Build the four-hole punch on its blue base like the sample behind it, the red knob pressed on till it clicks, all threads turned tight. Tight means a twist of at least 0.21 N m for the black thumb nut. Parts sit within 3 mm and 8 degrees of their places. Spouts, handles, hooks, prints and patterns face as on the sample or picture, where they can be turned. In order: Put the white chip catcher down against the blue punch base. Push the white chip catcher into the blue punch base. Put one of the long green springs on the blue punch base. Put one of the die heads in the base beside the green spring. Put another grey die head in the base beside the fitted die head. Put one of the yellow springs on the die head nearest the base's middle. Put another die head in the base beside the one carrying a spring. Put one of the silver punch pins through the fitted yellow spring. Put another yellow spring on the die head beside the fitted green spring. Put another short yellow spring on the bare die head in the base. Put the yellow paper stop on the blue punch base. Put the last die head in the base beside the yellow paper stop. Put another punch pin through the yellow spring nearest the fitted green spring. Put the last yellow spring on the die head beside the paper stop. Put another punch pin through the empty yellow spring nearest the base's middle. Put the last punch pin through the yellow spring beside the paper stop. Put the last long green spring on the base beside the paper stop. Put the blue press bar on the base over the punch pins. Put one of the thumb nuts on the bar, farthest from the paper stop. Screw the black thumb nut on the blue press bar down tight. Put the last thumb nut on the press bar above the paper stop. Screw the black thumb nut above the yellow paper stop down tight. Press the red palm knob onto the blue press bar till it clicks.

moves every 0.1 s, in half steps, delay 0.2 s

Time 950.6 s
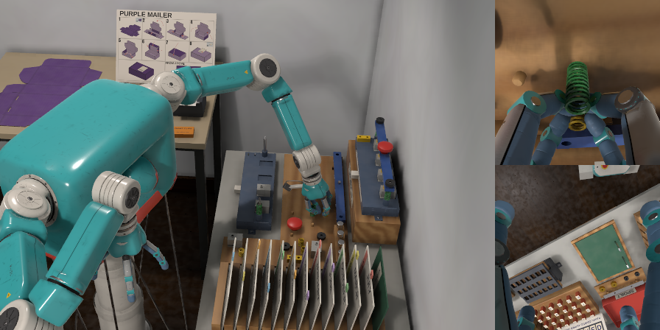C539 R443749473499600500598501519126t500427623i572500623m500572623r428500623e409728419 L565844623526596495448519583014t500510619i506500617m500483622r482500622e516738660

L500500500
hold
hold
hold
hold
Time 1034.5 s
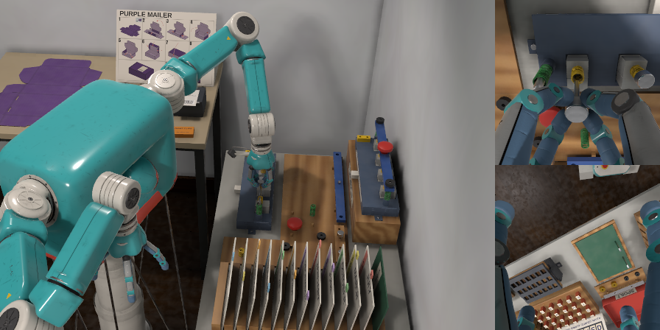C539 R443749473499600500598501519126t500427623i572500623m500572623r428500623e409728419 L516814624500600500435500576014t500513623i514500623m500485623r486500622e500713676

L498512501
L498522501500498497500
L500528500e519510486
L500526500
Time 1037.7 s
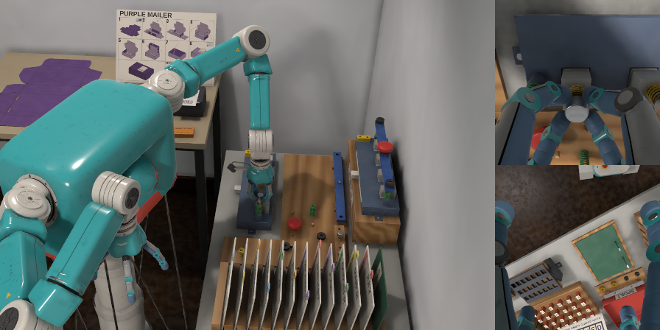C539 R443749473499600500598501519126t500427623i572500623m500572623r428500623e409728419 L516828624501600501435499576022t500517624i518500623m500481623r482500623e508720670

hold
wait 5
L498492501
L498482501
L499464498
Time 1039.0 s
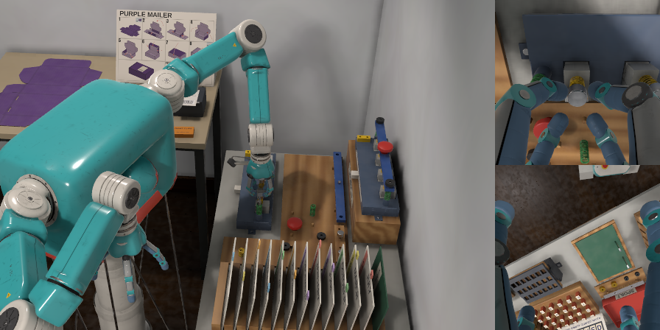C539 R443749473499600500598501519126t500427623i572500623m500572623r428500623e409728419 L516819623501600501435500576029t500522624i521500623m500479623r479500623e504715674

L473500420500508500500t500501501i503500501m500498501r499500502e559514438
L471516412498508501500
L470522410498508501500i503500501r499500501
L469524411500508500500
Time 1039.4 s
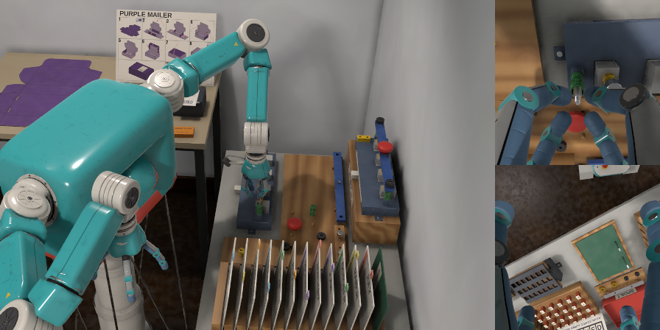C539 R443749473499600500598501519126t500427623i572500623m500572623r428500623e409728419 L511816608500600500439500579024t500519623i518500622m500482622r481500623e514718662

L470522413500506500500
L470522417497506500500
L474524429497506500500e526536418
L484524452e516530441
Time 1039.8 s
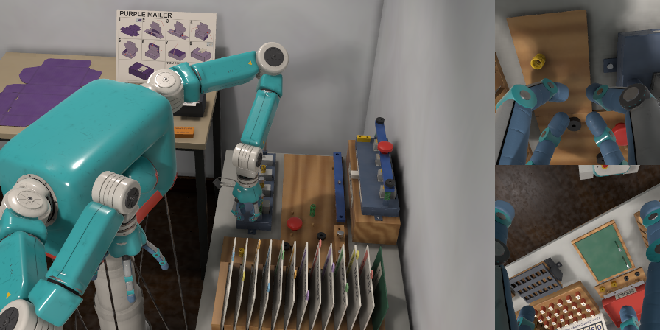C539 R443749473499600500598501519126t500427623i572500623m500572623r428500623e409728419 L505821588500600500443500582026t500519623i519500623m500480623r480500623e525728642

L492522476500502500500e507524470
L496516495
L498506501
hold
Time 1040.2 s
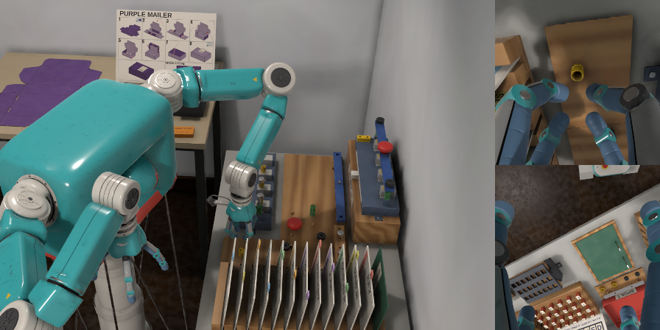C539 R443749473499600500598501519126t500427623i572500623m500572623r428500623e409728419 L501827579500600500446500584026t500519623i519500623m500480623r480500623e527733634

hold
L498506501
L500518503
L501536502
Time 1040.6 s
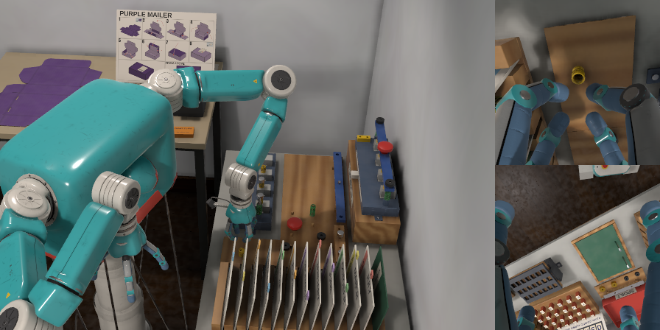C539 R443749473499600500598501519126t500427623i572500623m500572623r428500623e409728419 L501828579500600500446500584026t500519623i519500623m500480623r480500623e527733633

L500548500
L498548501
L498542501t500495500i496500500m500504500r505500500
L500530503t500494500r506500500
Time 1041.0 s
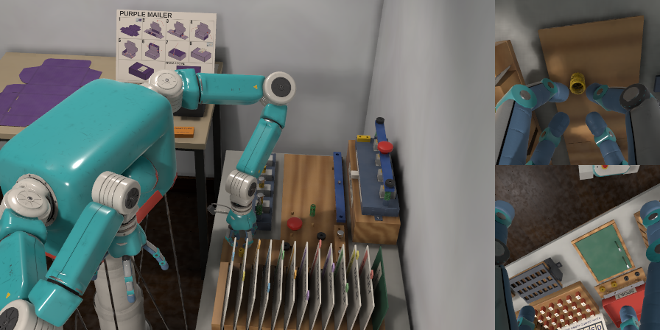C539 R443749473499600500598501519126t500427623i572500623m500572623r428500623e409728419 L502837580500600500446500584026t500519623i519500623m500480623r480500623e527741632

L498518501499500498500t500494500i495500500m500505500r506500500
Lt500494499i495500500m500505500r506500499
Lt500494499i495500500m500505500r506500499
Lt500499500i499500500m500501500r502500500
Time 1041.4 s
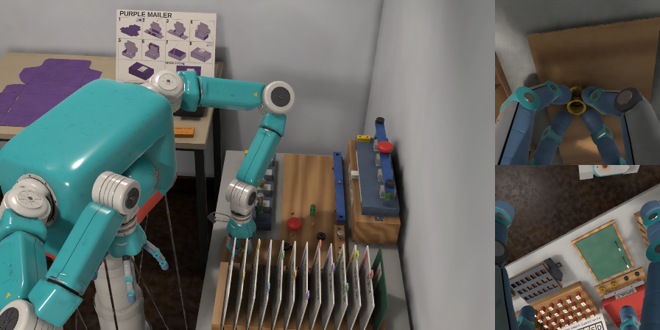C539 R443749473499600500598501519126t500427623i572500623m500572623r428500623e409728419 L501843580500600500446500584016t500513624i515500623m500484623r485500624e526745631

Lt500496497i494500496m500507496r507500496
Lt500492495i488500493m500513493r512500493
Lt500489494i485500492m500516491r516500491
Lt500490495r514500492
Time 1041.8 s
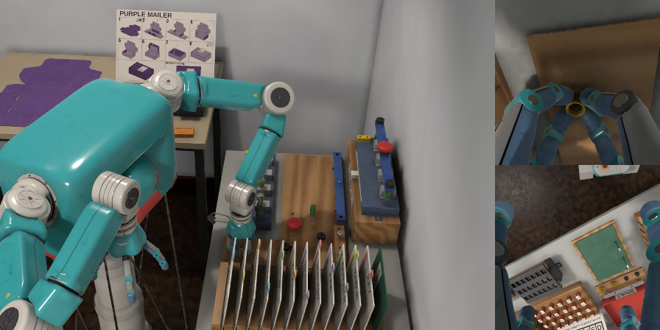C539 R443749473499600500598501519126t500427623i572500623m500572623r428500623e409728419 L502843580500600500445501584013t500512623i514500623m500485623r487500623e526744631

Lt500491495
Li485500492r513500493
L500486500
L498472501
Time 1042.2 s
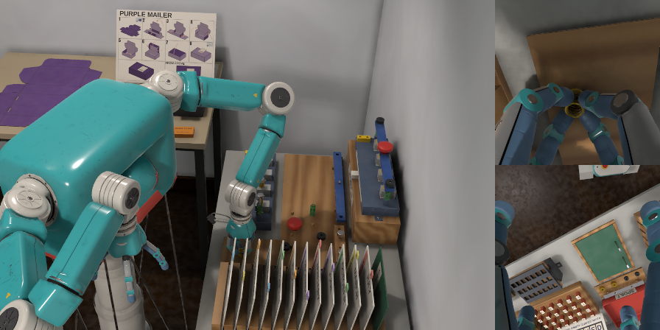C539 R443749473499600500598501519126t500427623i572500623m500572623r428500623e409728419 L502843580500600500445501584012t500511622i514500623m500485623r489500622e526744631

L498448501e506458505
L498424501
L502410509
L501408522
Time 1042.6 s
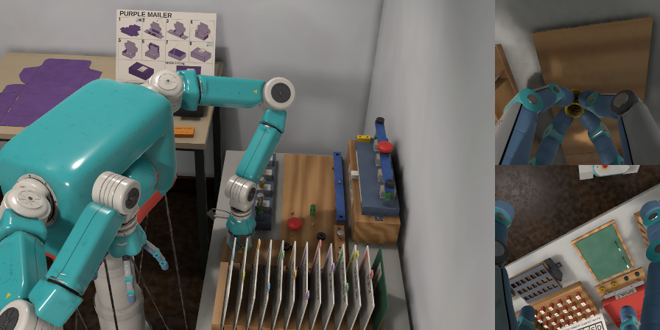C539 R443749473499600500598501519126t500427623i572500623m500572623r428500623e409728419 L502835580500600499445501584012t500511622i514500623m500485623r489500622e527736633

L506426548
L512448573
L515474591
L517494600
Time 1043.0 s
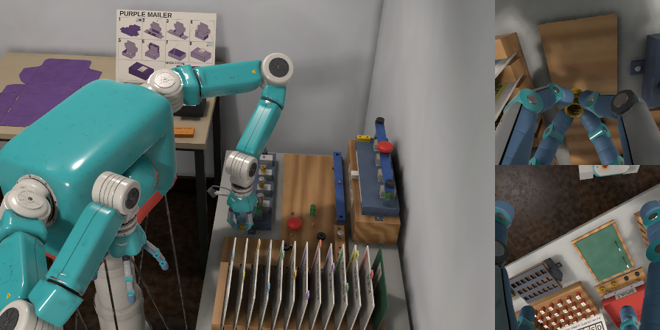C539 R443749473499600500598501519126t500427623i572500623m500572623r428500623e409728419 L503817587500600499445501584012t500511622i514500623m500485623r489500622e523723647

L517502600t500492496i485499492m501516492r512499494e442472586
L517504600i485499492m501516492r512499494
L519502598i485499492m501516492r512499494
L517502600i485499492m501516491r513499493
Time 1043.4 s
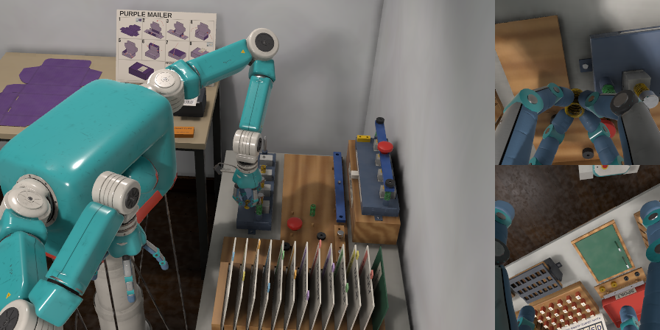C539 R443749473499600500598501519126t500427623i572500623m500572623r428500623e409728419 L507816609500600499445501584012t500511623i514500623m500485623r489500623e510716668

L517502600503500500500i485499492m501516491r513499493
L520504600i485499492m501516491r513499493
L520504597i485499492m502515491r513499493
L519502598i485499491m502515491r513499493
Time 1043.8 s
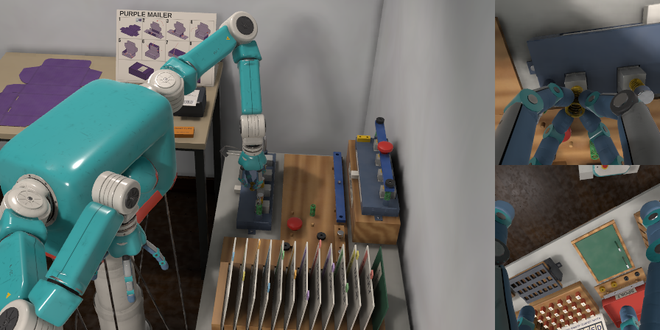C539 R443749473499600500598501519126t500427623i572500623m500572623r428500623e409728419 L512817633500600500445500584012t500511623i514500623m500486623r488500623e494712681

L518502601i485499492m502515492r512499494
L519502598i485499492m502515492r513499493
L519502598i486499492m502515492r513499493
L520502600i486498492m502515492r513498493
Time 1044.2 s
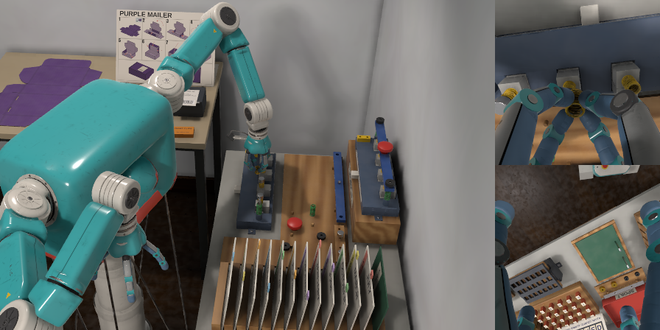C539 R443749473499600500598501519126t500427623i572500623m500572623r428500623e409728419 L516818653500600500445500584012t500511623i513500622m500486623r488500623e482709687

L519502598i485498492m502515492r513498493
L517506592i485498492m502515492r513498493
L515518574i485498492m502515492r513498493
L510532547i485498492m502515492r513498493
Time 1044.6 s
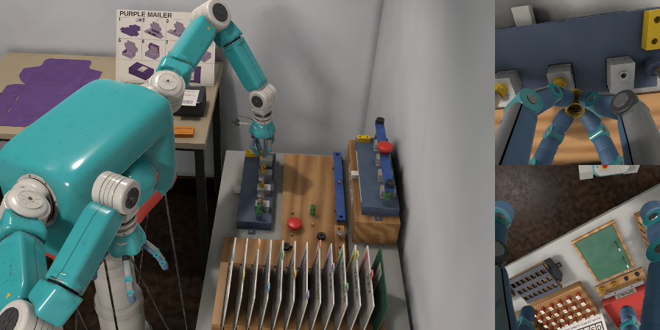C539 R443749473499600500598501519126t500427623i572500623m500572623r428500623e409728419 L520819674500600500445500584012t500511623i513500622m500486623r488500623e479708688

L506532521i485498492m502515492r513498493
L499526506i485498492m502515492r513498493
L498514501i485498492m502515492r512498493
Li485498492m502515492r512498493
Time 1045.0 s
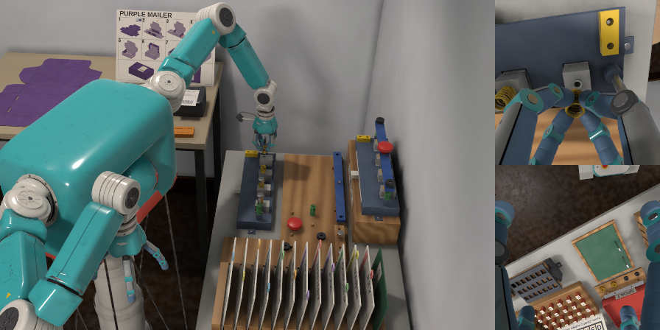C539 R443749473499600500598501519126t500427623i572500623m500572623r428500623e409728419 L522826683500600500445500584012t500511623i513500622m500486623r488500623e484711686

Li485498492m502515492r512498493
Li485498492m502515492r512498494
Li485498492m502515492r512498494
Li485498492m502515492r512498494
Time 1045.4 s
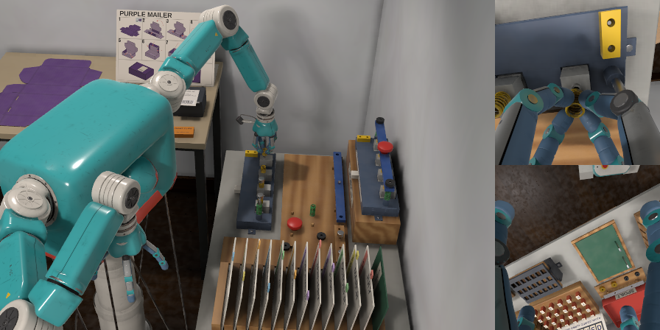C539 R443749473499600500598501519126t500427623i572500623m500572623r428500623e409728419 L522827683500600500445500584012t500511623i513500622m500486623r488500623e485711686

L497502500i485498492m502516492r512498494
L496508501497502500500i485498492m502516492r512498494
L496512501i485498492m502516492r512498494
L498514501i485498492m502516492r512498494
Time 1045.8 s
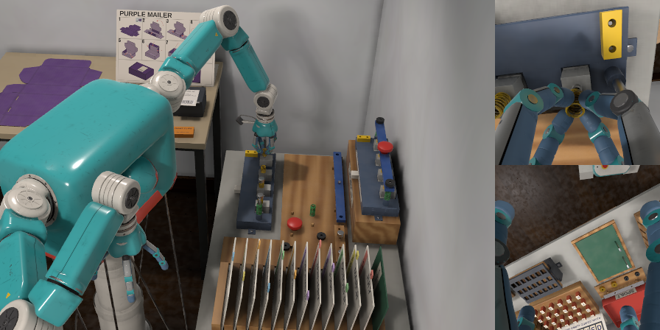C539 R443749473499600500598501519126t500427623i572500623m500572623r428500623e409728419 L521828683500600499446501584012t500511623i513500622m500486623r488500623e486711686

L498510501i485498492m502516492r512498494
Li486498493m502516492r512498494
Li486498492m502516491r512498494
Li485498492m502516491r512498494
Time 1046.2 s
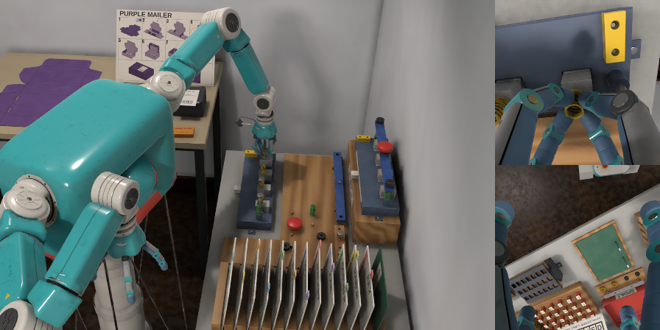C539 R443749473499600500598501519126t500427623i572500623m500572623r428500623e409728419 L521830683501600499446501584012t500510622i513500622m500485623r489500622e487712685

Li485498492m502516491r511498494
L498502501i485498492m502516491r511498494
L498496501i485498492m502516491r511498494
L498494501i485498492m502516491r511498494
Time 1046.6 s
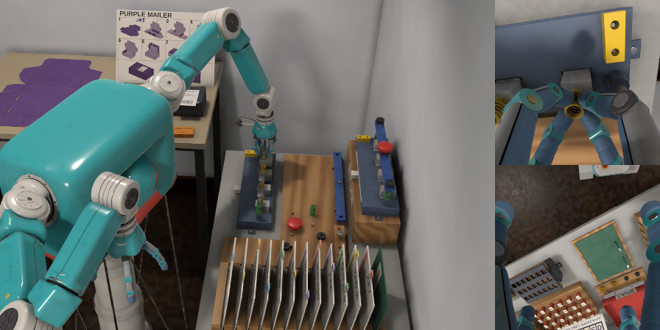C539 R443749473499600500598501519126t500427623i572500623m500572623r428500623e409728419 L521830683501600499446501584012t500510622i513500622m500485622r489500622e487712685

Lt501492496i485498492m502516492r511498494
Lt501492496i485498492m502516492r511498494
Lt501492496i485498493m502516492r511498495
Lt501492496i485498492m503516491r511498494
L500500503503500498500t501492496i484498491m503516491r511498494
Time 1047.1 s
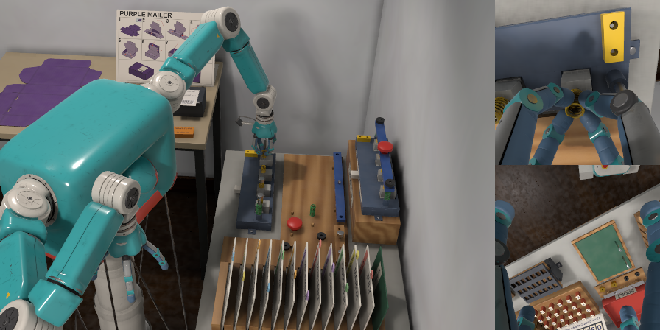C539 R443749473499600500598501519126t500427623i572500623m500572623r428500623e409728419 L521829683500600499446501584012t500511623i513500622m500486623r488500623e486712686

L498504504507500492500t501492496i484498491m503516491r511498494
L497506502506500491500t501492496i485498492m503516492r511497495
Lt501492496i485498492m503516491r511497494
Lt501492496i485498492m503516491r511497494
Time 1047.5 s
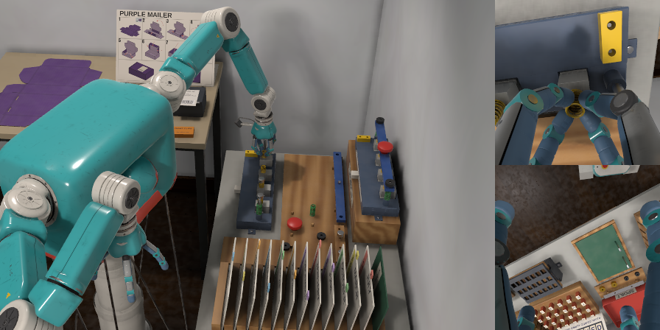C539 R443749473499600500598501519126t500427623i572500623m500572623r428500623e409728419 L521830684505600502446500584012t500511623i513500622m500486623r488500623e486712686

Lt501492496i485498492m503516492r512497494
Lt501492496i485498492m503516492r511497494
Lt500496498i492499496m501508496r506499497
Lt500501500i499500500m500501500r501500500
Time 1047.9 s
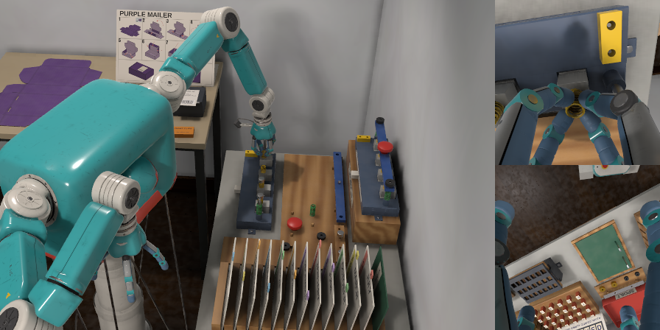C539 R443749473499600500598501519126t500427623i572500623m500572623r428500623e409728419 L521830684505600502446501584012t500511623i513500622m500486623r488500623e486712686

Lt500502500i501500500m500499500r499500500
L500498500t500503500i503500500m500498500r498500500
Lt500503500i504500500m500497500r497500500
Lt500506500i506500500m500495500r494500500
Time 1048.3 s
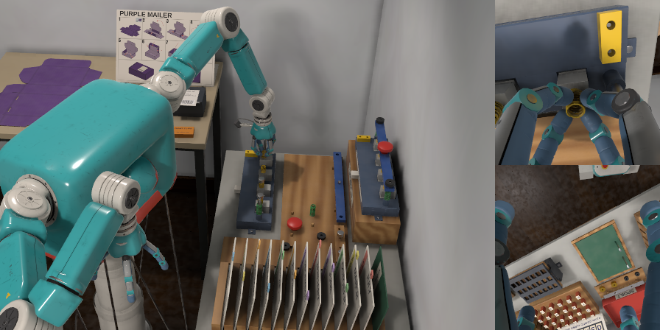C539 R443749473499600500598501519126t500427623i572500623m500572623r428500623e409728419 L521830684505600502446501584017t500514623i516500623m500483623r486500623e486712686

Li504500500m500496500
Li502500500m500499500
hold
hold
hold
